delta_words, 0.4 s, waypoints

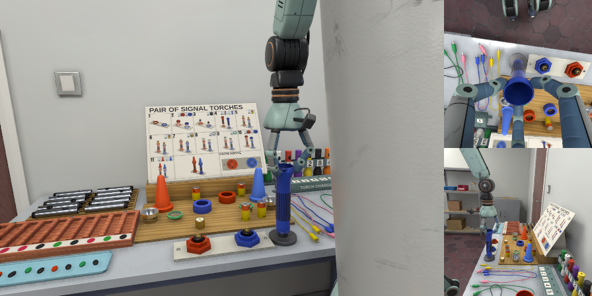R 139 168 600, 0 100 0, -98 0 20, 44, tips 0 -29 146, 26 15 146, -26 16 146. Base. Camera 351, -1 19 98, 100 3 0

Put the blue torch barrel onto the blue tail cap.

R left 16 up 30 near 3 ccw 17 close 15t500514495i482490493m518490492 B500500500
